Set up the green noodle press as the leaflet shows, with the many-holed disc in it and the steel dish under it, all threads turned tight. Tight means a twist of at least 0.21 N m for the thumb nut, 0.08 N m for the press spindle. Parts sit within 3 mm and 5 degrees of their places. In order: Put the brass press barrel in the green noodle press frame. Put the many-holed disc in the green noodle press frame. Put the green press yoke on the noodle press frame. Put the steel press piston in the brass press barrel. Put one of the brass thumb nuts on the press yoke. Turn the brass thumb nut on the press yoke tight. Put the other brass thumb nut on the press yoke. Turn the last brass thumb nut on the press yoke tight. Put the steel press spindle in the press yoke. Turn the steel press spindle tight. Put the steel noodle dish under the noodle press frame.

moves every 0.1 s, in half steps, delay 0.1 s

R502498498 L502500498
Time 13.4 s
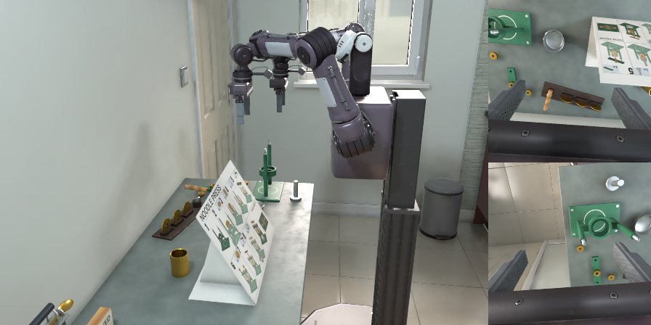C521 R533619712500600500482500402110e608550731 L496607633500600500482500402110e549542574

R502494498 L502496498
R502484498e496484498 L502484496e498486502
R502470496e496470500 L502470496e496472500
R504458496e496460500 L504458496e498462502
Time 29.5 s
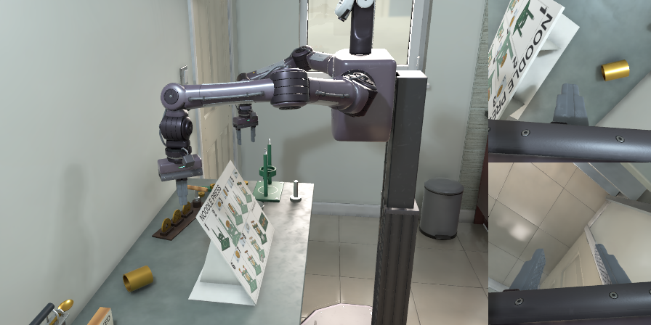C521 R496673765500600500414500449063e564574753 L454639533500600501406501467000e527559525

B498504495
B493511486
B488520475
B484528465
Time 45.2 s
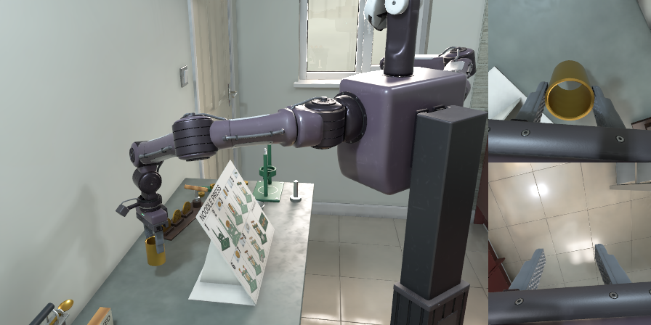C521 R642646696500600500404500529063e677565632 L429679542500600500438500579054e471578489

R504498495
hold
hold
R501500498 L503496500 B500499504
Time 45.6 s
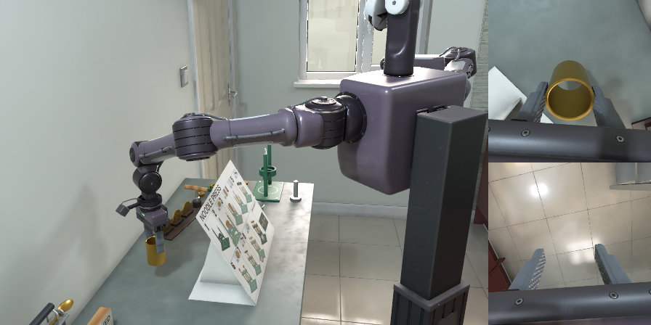C521 R642645696500600500404500529063e677565631 L429678542500600500438500579054e471578489

B500498510
B500497518
B501497525
B501496532
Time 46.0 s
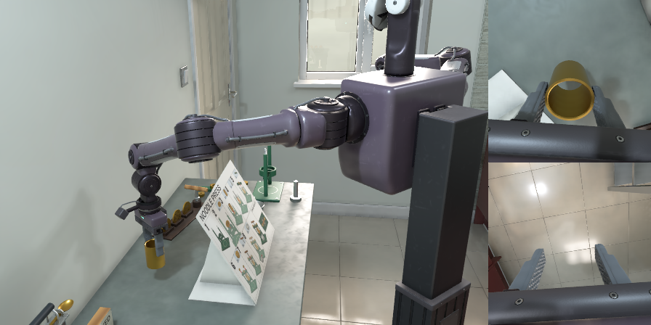C521 R635646698500600500403500524063e672565636 L429678534500600500435500576054e474578483

B501494538
B501493544
B502492550
B502491556
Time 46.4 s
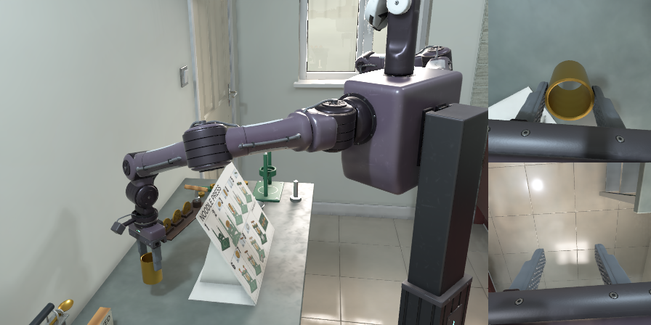C521 R613645703500600500401500511063e659565646 L431678513500600500425500566054e482578469

B502491562
B502490566
B502490570
B502489573
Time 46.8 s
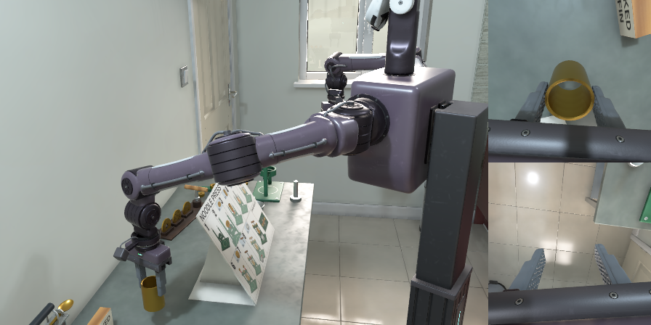C521 R579646705500600500400500491063e636565659 L440679482500600500413500550054e499578449

B503488576
B503488579
B503488581
B503488582
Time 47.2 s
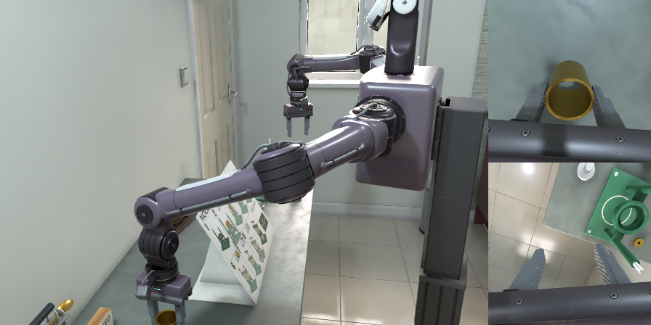C521 R540646699500600500406500467063e605565667 L458678449500600501404500528054e523578431

B503487582
B503488583
B502488582
B502488580
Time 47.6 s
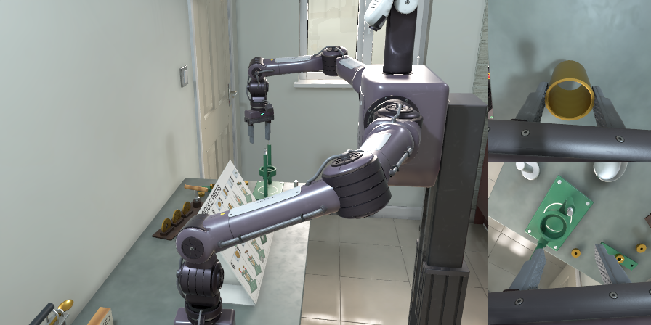C521 R501646682500600500417500444063e572565667 L485678419500600501400500502054e553578418

B503488578
B503488576
B502489573
B502490568
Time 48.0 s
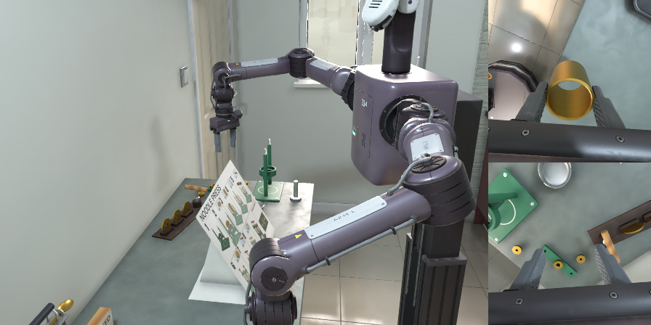C521 R470646658500600500432500427063e543565661 L516679398500600501402500479054e582578414

B502491564
B502491559
B502492554
B501492548
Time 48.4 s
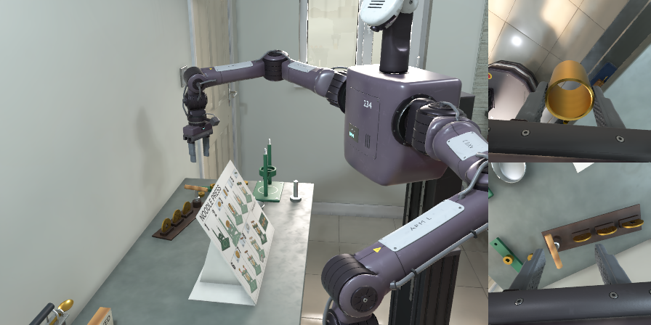C521 R450645634500600500447500415063e521565651 L543679388500600501408500461054e605578415

B501493542
B501494536
B501496530
B501497522
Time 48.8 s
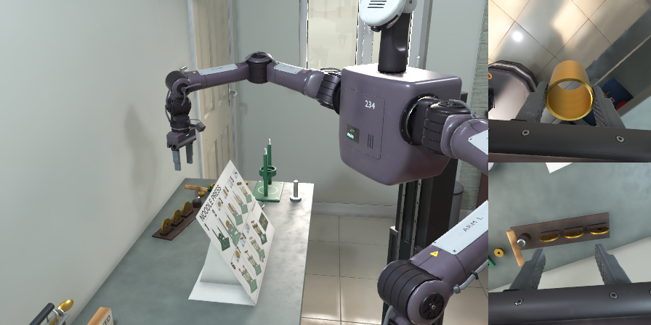C521 R440646618500600500457500410063e509565642 L561678384500600500413500451054e619578418

B500498515
B500499508
hold
hold
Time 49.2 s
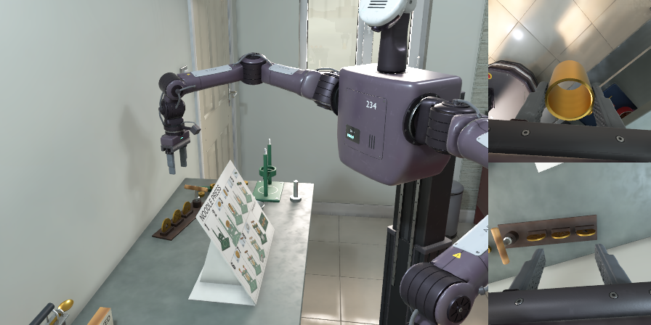C521 R438645613500600500460500409063e506565640 L565679383500600501414500448054e623578419

hold
hold
hold
R501510506
R498524511
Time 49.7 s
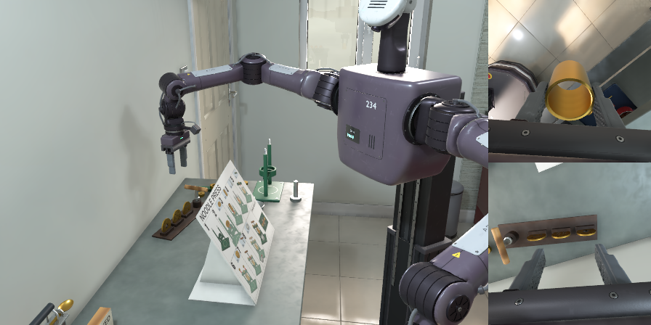C521 R438646614500600500460500409063e506565640 L565678383500600501414500448054e623578419

R494548517
R490570522
R486590529
R484600533
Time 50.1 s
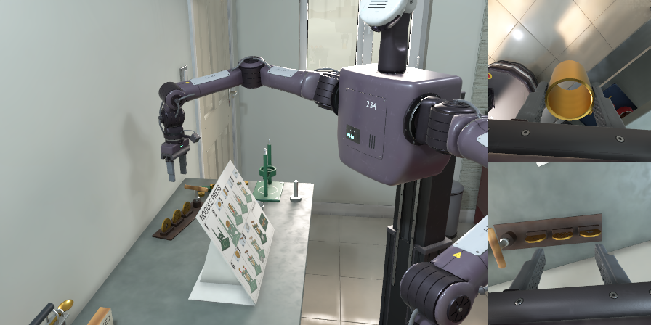C521 R436658617500600500460500409063e504571638 L565678383500600501414500448054e623578419

R485594531
R488578526
R494554517
R498532511
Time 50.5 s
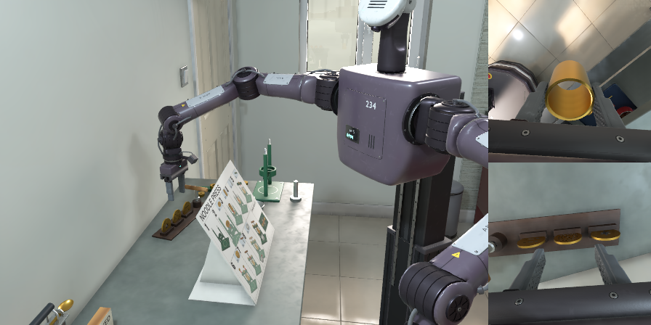C521 R433678623501600500460500409063e500578633 L565678383500600500414500448054e623578419

R500512504
hold
hold
hold
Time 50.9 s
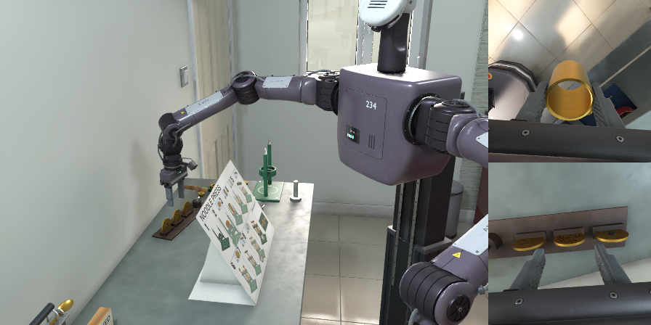C521 R432681624500600500460500409063e500579632 L565678383500600500414500448054e623578419

R503498502500498500500
R503504502
R503514502
R503528502
R502544501502498501500
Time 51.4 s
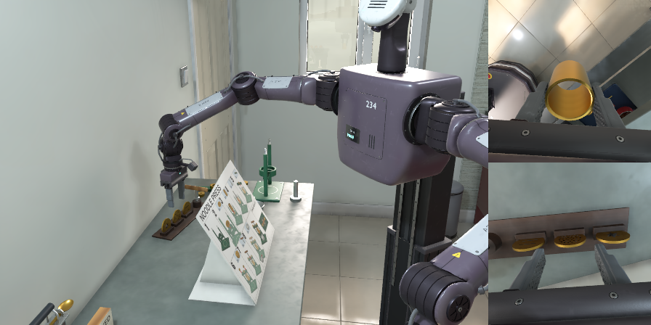C521 R432683624500600500460500408063e499581631 L565678383500600500414500448054e623578419

R502552501
R502548501
R504538500
R503528502
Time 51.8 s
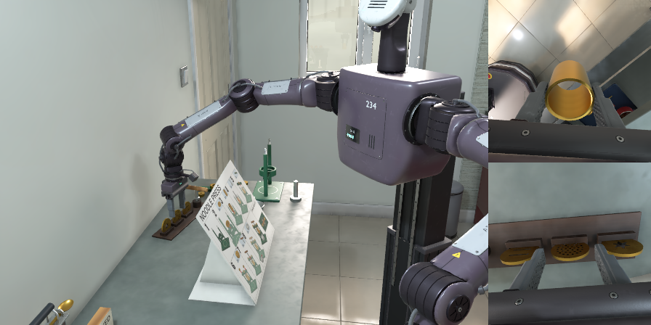C521 R432694624500600501461501408063e498587627 L565679383500600501414500448054e623578419

R503518502
hold
hold
hold
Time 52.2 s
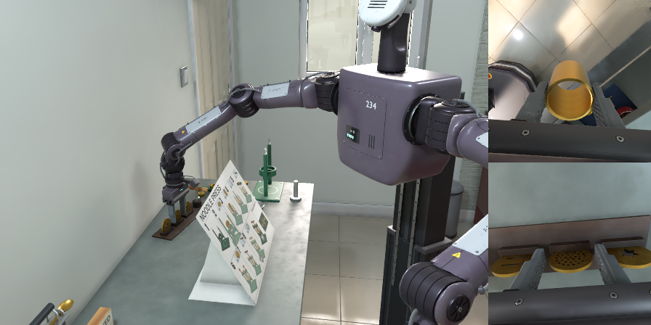C521 R432697624500600501461501408063e498589626 L565678383500600500414500448054e623578419

R502498501
R502498501500500500460
R502498501500500500460
R503498502500500500460
hold
